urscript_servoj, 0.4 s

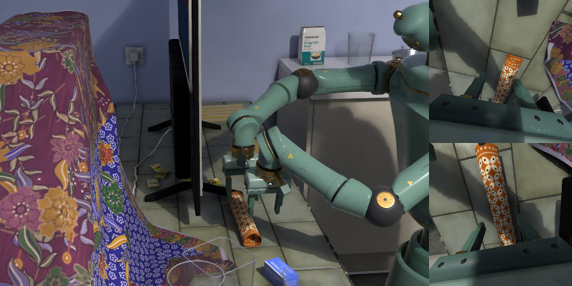R joints 106 3 -108 52 -98 85 -71, 645 -20 74, 0 11 -99, 100 5 0, 68. L joints 73 20 -45 82 106 -126 2, 609 111 100, 3 -25 -97, 100 4 2, 60. Torso joints 179. Base. Camera 864 1387 776, -9 -93 -35, -100 10 0
servoj([1.8568, 0.0521, -1.8869, 0.9037, -1.7186, 1.4778, -1.2419]) # right
rq_move(98) # right
servoj([1.2789, 0.3462, -0.7900, 1.4333, 1.8570, -2.2071, 0.0323]) # left
rq_move(116) # left
set_torso([0.179])
set_base([0.000, 0.000, 0.0000])

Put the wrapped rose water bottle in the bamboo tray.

servoj([1.8636, -0.0767, -1.9496, 0.7843, -1.7506, 1.5547, -1.2522]) # right
servoj([1.2003, 0.6154, -0.7921, 1.8265, 2.0624, -2.2488, 0.2221]) # left
set_base([0.000, 0.000, -0.0001])
